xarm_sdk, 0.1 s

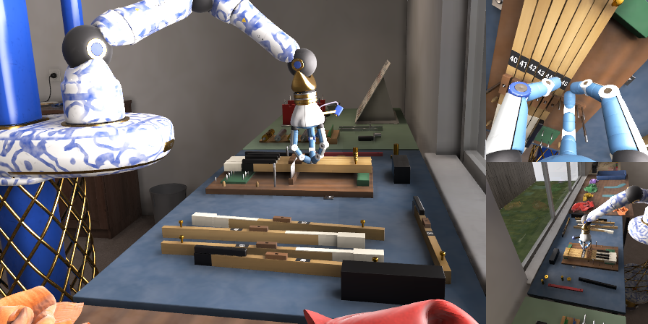R 551 225 835, 7 4 -100, -2 -100 -4, 13, tips 0 -19 145, 8 9 142, -8 9 142. Base. Camera 684 -1070 1137, -23 94 -23, 97 23 -5
arm.set_servo_cartesian([551.0, 224.9, 835.2, -177.8, -4.0, -1.3])
arm.set_gripper_position(78)
arm.move_thumb(0.0, -18.7, 145.1)
arm.move_index(8.2, 9.4, 142.2)
arm.move_middle(-8.0, 9.4, 141.8)
base.move(0.0, 0.0, 0.0)

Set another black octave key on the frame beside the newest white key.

arm.set_servo_cartesian([551.1, 224.8, 835.3, -177.8, -4.0, -1.3])
arm.set_gripper_position(178)
arm.move_thumb(0.0, -24.5, 145.9)
arm.move_index(19.5, 12.5, 145.4)
arm.move_middle(-19.4, 12.5, 145.5)
